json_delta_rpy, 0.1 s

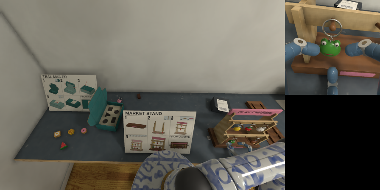R 317 -398 839, 97 1 -23, -8 -91 -40, 44, tips 0 -30 133, 26 15 133, -26 15 133. Base. Head 2 48. Camera 19 154 1605, 67 2 -74, 4 -100 0

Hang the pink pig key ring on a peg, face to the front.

{"arm": {"position": {"x": -15.8, "y": 0.3, "z": 8.2}, "rotation": {"roll": 1.0, "pitch": -0.4, "yaw": -0.3}, "grip": 0.33}}
